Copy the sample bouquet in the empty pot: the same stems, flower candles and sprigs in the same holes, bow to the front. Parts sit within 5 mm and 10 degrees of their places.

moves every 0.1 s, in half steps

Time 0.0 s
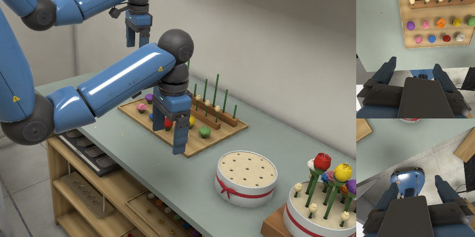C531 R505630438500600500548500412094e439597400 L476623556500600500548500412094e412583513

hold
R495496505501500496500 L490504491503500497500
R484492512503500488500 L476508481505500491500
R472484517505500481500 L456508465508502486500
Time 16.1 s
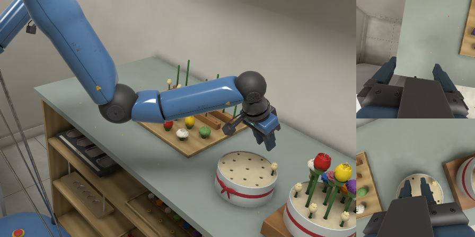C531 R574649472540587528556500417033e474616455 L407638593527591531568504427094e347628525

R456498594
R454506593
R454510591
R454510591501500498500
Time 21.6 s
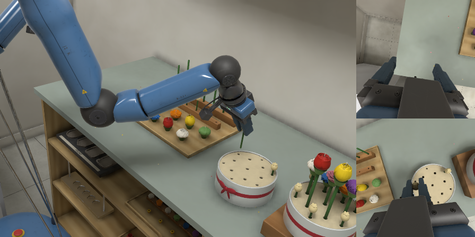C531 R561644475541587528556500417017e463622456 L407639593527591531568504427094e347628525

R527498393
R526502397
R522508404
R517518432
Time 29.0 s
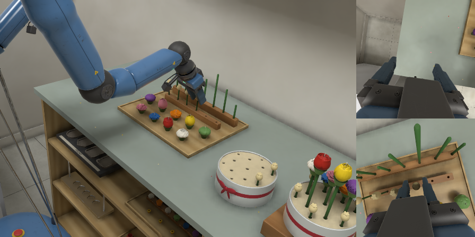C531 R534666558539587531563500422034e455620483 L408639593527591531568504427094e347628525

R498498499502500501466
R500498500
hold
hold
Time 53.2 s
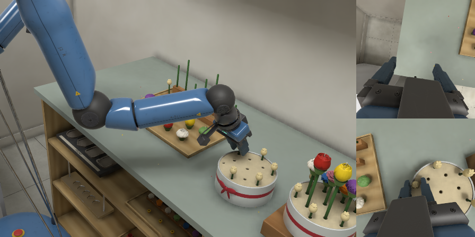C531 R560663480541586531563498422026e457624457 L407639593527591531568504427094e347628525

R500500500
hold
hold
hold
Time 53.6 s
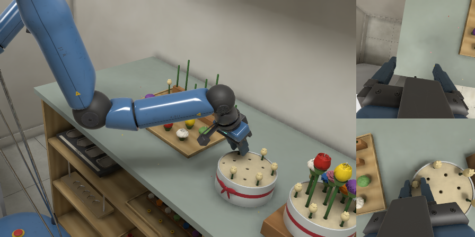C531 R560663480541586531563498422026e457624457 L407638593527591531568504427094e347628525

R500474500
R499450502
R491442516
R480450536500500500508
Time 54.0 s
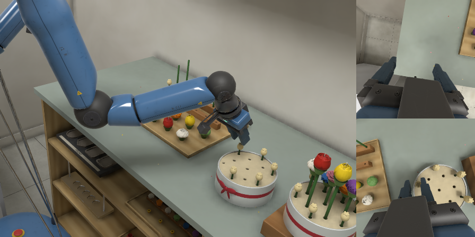C531 R559653483541586531563498422026e458623457 L408638593527591531568504427094e347628525

R467466561
R454482583
R449492594
R447498595
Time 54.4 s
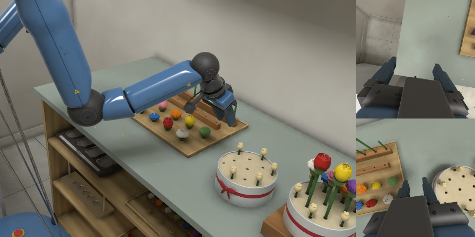C531 R549649501541586531563498422034e453625461 L407639593527591531568504427094e347628525

R447504593501500502500
R447506593
R449508594
R449508594
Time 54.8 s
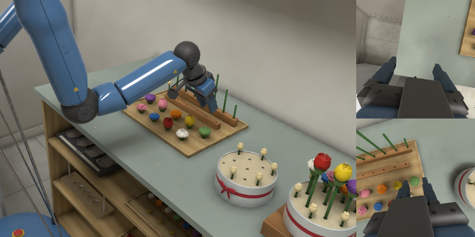C531 R537651522540586531562499422034e448626465 L408638593527591531568504427094e347628525

R447508593
R447510593
R447510593
R447510593
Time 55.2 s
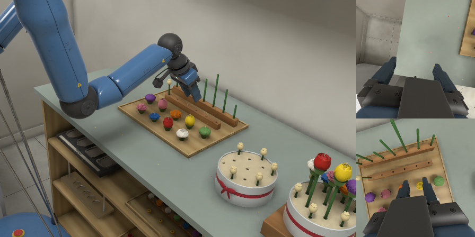C531 R525653542540586531562499422034e446625470 L407638593527591531568504427094e347628525

R447510593
R447512593501498502500
R447510593
R449510594
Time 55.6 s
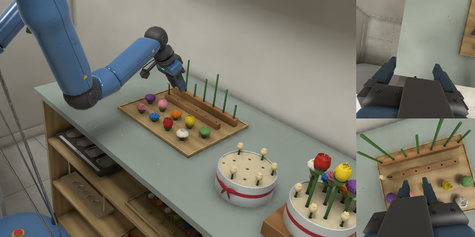C531 R514656563540586531563500422034e446623479 L408638593527591531568504427094e347628525

R450510592
R451510586499500502500
R460506570
R472504548
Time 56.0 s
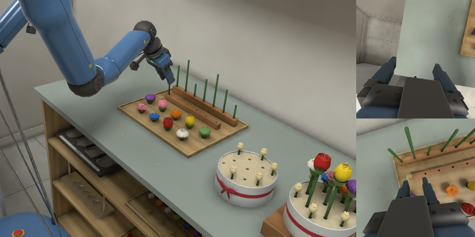C531 R504658580539587531563499422034e446619490 L407639593527591531568504427094e347628525

R485502523
hold
R500498500
hold
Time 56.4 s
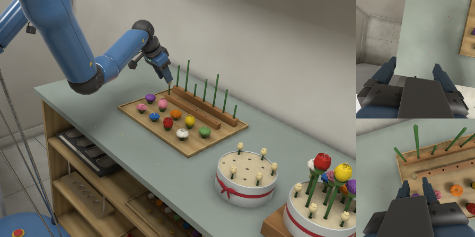C531 R503658582539587531563500422034e446619492 L407638593527591531568504427094e347628525

R502502501
R510516509
R519530515
R520534516
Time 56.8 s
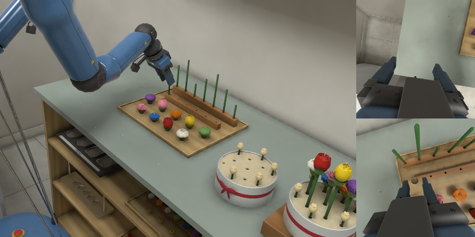C531 R506662584539587531563500422034e447618494 L407639593527591531568504427094e347628525

R519530515
R510516509
hold
hold
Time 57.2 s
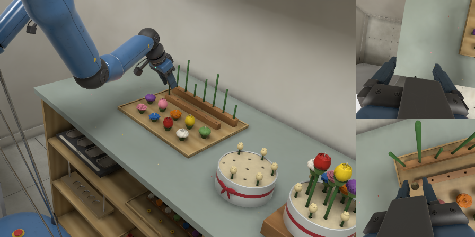C531 R508666586539587531563500422034e449616496 L408639593527591531568504427094e347628525

R500498500502500501466
hold
R500500500
hold
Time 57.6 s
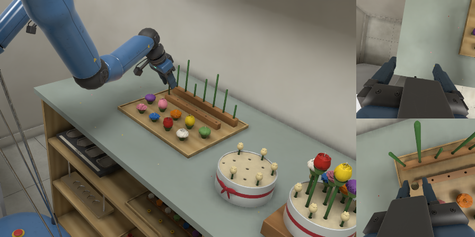C531 R508665586539587532563501422034e449616495 L407639593527591531568504427094e347628525

hold
hold
hold
hold
R500474500
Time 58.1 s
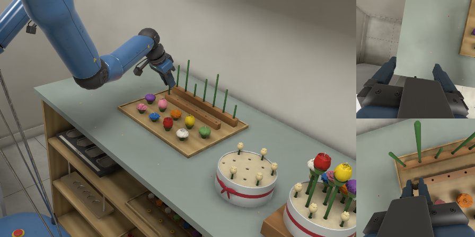C531 R508665586539587532563500422017e449616495 L407639593527591531568504427094e347628525

R501450496
R505442481
R513448460
R523458432
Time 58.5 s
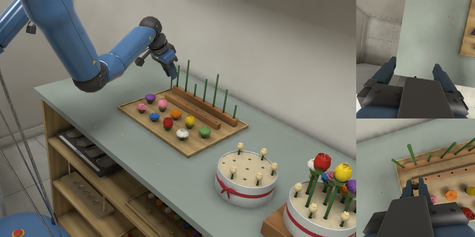C531 R510653580539586532563501422017e449617493 L407639593527591531568504427094e347628525

R530468413
R533476401
R534482399
R534486399
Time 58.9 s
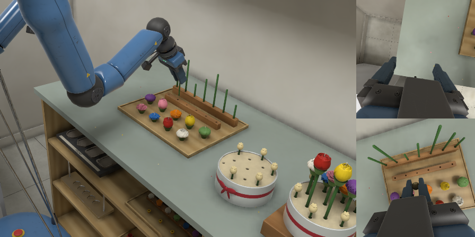C531 R517648558538586532563501422017e448622481 L408638593527591531568504427094e347628525

R535488402
R534490399
R534492399
R534492399
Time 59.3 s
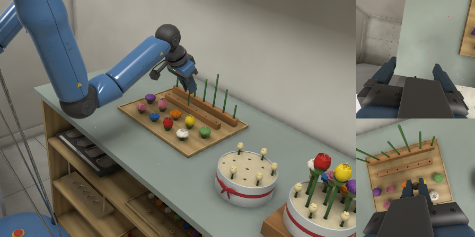C531 R525646536538586532563501422017e446625470 L407639593527591531568504427094e347628525

R534492399
R534494399
R534494399
R536494400
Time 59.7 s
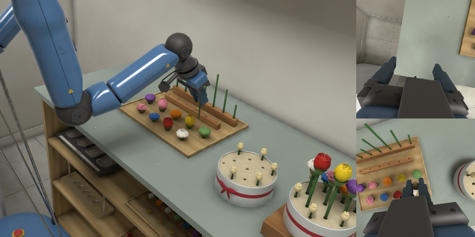C531 R532644514538586532563501422017e444626463 L407639593527591531568504427094e347628525

R534494399
R534496399
R534498399
R534498399
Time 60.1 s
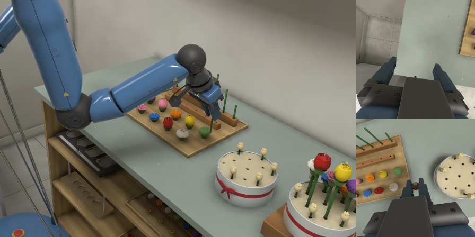C531 R540643492539586532563501422017e446626459 L407639593527591531568504427094e347628525

R533500401
R532504405
R530510413
R521520437
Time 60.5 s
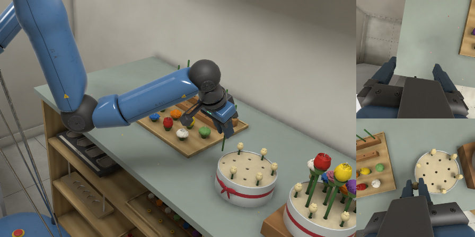C531 R547645472538587532563501422017e450626455 L408638593527591531568504427094e347628525

R512524464
R504516485
hold
hold
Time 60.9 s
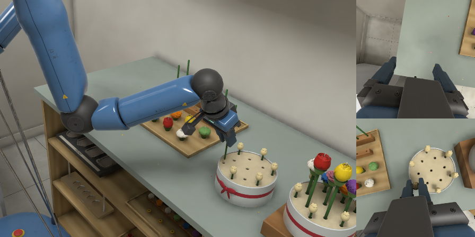C531 R548648469539587532563500422017e451626454 L407639593527591531568504427094e347628525

hold
R500508500
R498516499498500501500
R498518499
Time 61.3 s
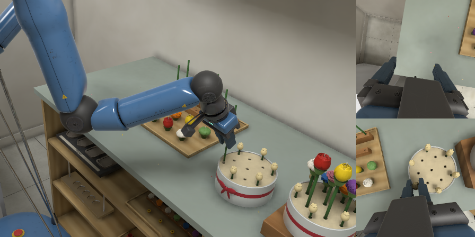C531 R548650469538587531563500422017e450626454 L408638593527591531568504427094e347628525

R500518500
R500522500
R498528499
R498534499
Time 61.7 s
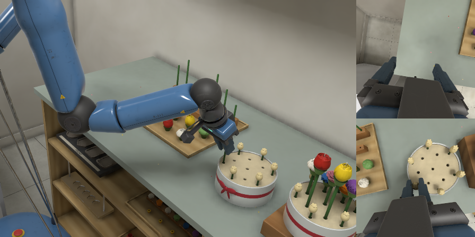C531 R548656469538587531563500422017e449626454 L407639593527591531568504427094e347628525

R500538500
R500534500
R500524500
R500512500
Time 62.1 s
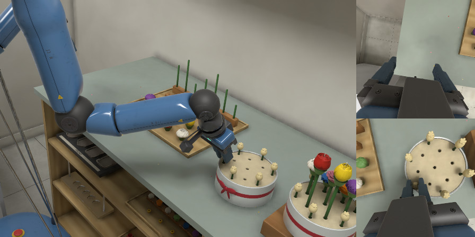C531 R548662469538587531563500422017e447626454 L407638593527591531568504427094e347628525

hold
hold
R500502500500500500510
R500502500500500500509
hold
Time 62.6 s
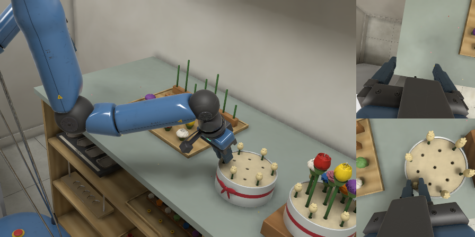C531 R548662469538587531563500422024e447626454 L407639593527591531568504427094e347628525

hold
hold
hold
hold
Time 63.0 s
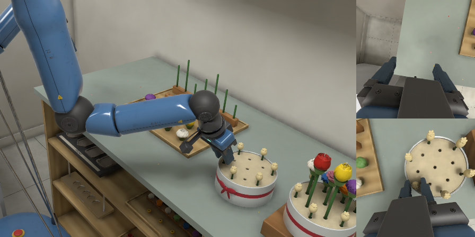C531 R548663469538587531563500422026e447626454 L408639593527591531568504427094e347628525

hold
R500476500
R499450502
R498440516
